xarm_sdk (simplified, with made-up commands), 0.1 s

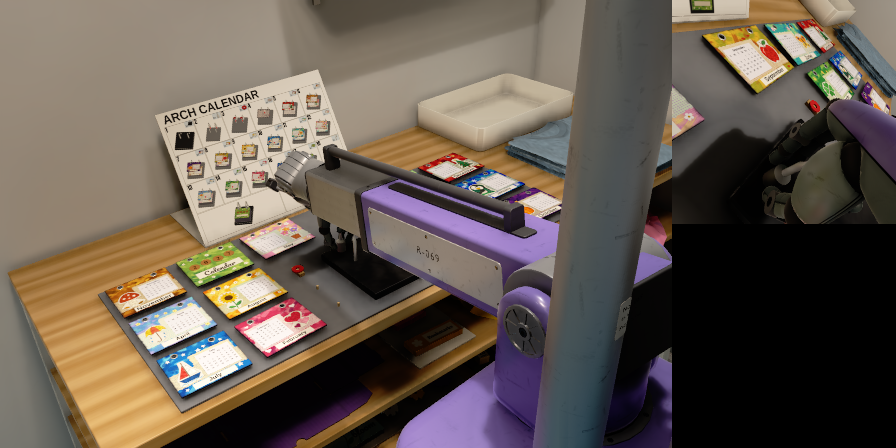R 697 -170 48, 0 1 -100, 18 -98 -1, 20, tips 14 30 122, 24 65 123, 6 66 122, -8 28 71, -17 31 63. Base. Camera -244 536 785, 69 -51 -51, -63 -78 -6
arm.set_servo_cartesian([696.7, -169.6, 48.1, -179.6, 0.0, 10.2])
arm.set_gripper_position(186)
arm.move_thumb(14.5, 30.1, 121.5)
arm.move_index(24.0, 65.0, 122.7)
arm.move_middle(6.4, 66.0, 122.3)
arm.move_ring(-7.8, 28.0, 70.7)
arm.move_little(-17.3, 30.7, 62.5)
base.move(0.0, 0.0, 0.0)

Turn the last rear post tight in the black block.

arm.set_servo_cartesian([694.3, -169.5, 48.4, -179.8, -0.3, 37.2])
arm.set_gripper_position(183)
arm.move_thumb(14.6, 29.9, 121.5)
arm.move_index(24.0, 64.9, 122.7)
arm.move_middle(6.4, 65.8, 122.2)
arm.move_ring(-8.8, 29.0, 73.7)
arm.move_little(-17.3, 30.7, 64.5)
base.move(0.1, 0.0, 0.0)
